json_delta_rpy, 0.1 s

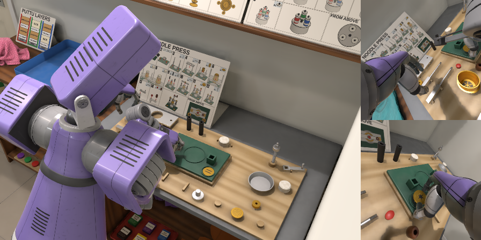R 437 -18 59, 0 0 -100, 49 -87 0, 23, tips 17 21 107, 17 72 108, 6 45 63, -10 43 56. L 468 197 161, 0 1 -100, -91 42 0, 47, tips 15 -16 124, 24 -78 125, 6 -77 125, -10 -41 66. Base. Camera -414 -585 1100, 65 39 -65, 52 -85 1

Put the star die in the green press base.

{"right": {"position": {"x": -0.3, "y": 0.3, "z": 0.1}, "grip": 0.08, "thumb": {"thumb_x": -0.1, "thumb_y": -1.0, "thumb_z": 0.5}}}
